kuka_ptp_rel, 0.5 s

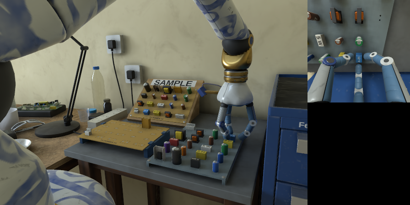R joints 12 52 -2 73 3 54 14, 620 -130 23, 1 1 -100, 87 -49 0, 28, tips 0 -22 147, 20 11 146, -19 11 147. Torso joints 511. Base. Camera -13 -245 277, 84 49 -24, 49 -87 -5

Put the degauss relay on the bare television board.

PTP_REL {A1 -0.36, A2 0.52, A3 -0.29, A4 -0.11, A5 -0.30, A6 -0.35, A7 0.35}
GRIP(12.2)
SET_thumb({thumb_x 0.0, thumb_y 7.1, thumb_z 0.0})
SET_index({index_x -5.9, index_y -3.1, index_z 0.2})
SET_middle({middle_x 6.9, middle_y -3.6, middle_z -0.5})
